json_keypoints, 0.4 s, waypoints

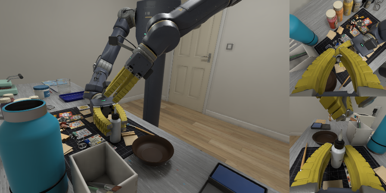R 749 74 57, 58 78 -23, 80 -59 0, 33. L 750 54 162, 29 -54 -79, -88 -47 0, 10. Camera 1109 275 301, -91 -28 -31, -32 95 6
{"right": {"points": [679.6, -20.3, 84.2, 728.1, 89.2, 56.7, 770.3, 58.0, 57.0]}, "left": {"points": [714.9, 119.1, 257.0, 736.7, 47.0, 162.4, 763.0, 61.0, 162.5]}}

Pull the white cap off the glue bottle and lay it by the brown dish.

{"right": {"points": [679.6, -20.1, 84.3, 730.4, 87.7, 56.8, 768.1, 59.8, 57.0]}, "left": {"points": [698.5, 257.7, 236.8, 727.0, 188.1, 142.4, 749.6, 202.6, 142.4]}}
